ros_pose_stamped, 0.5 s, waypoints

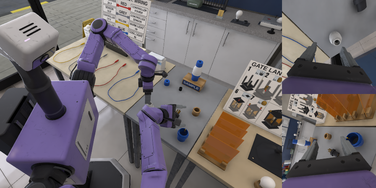R 540 108 128, 80 34 -49, -6 -77 -64, 74. L 380 261 107, 0 -1 -100, 3 -100 1, 78. Base. Camera 339 -349 769, 1 68 -73, 100 -2 0
right_pose: {position: {x: 0.5397, y: 0.1082, z: 0.1277}, orientation: {x: -0.844, y: 0.178, z: -0.414, w: 0.290}}
right_gripper: {position: 0.0741}
left_pose: {position: {x: 0.3797, y: 0.2611, z: 0.1069}, orientation: {x: 1.000, y: 0.014, z: 0.001, w: 0.006}}
left_gripper: {position: 0.0779}
base: {forward: 0.0000, left: 0.0000, turn_left: 0.000}

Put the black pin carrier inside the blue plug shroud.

right_pose: {position: {x: 0.5280, y: 0.1442, z: 0.1050}, orientation: {x: -0.725, y: 0.593, z: -0.090, w: 0.339}}
left_pose: {position: {x: 0.3758, y: 0.2644, z: 0.1047}, orientation: {x: 1.000, y: -0.001, z: -0.003, w: 0.001}}
